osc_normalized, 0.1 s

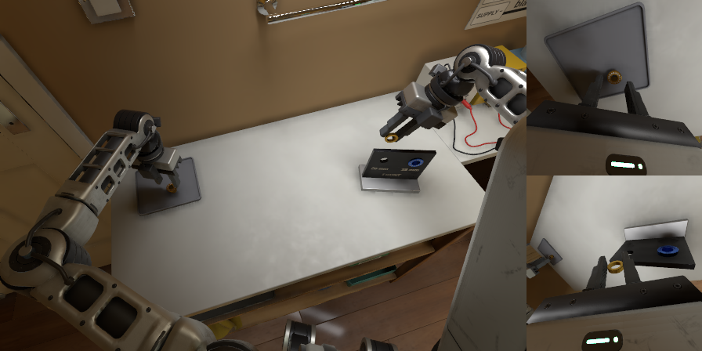R 583 -1 163, -7 43 -90, 13 -89 -43, 27. L 414 530 56, 0 0 -100, 0 -100 0, 40. Base. Camera 84 174 690, 52 15 -84, 22 -98 -4

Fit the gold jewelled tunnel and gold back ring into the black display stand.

[0.000, 0.000, 0.000, 0.000, 0.000, 0.000, 0.98, 0.000, 0.001, -0.022, 0.000, 0.000, 0.000, 0.28, 0.000, 0.000, 0.000]
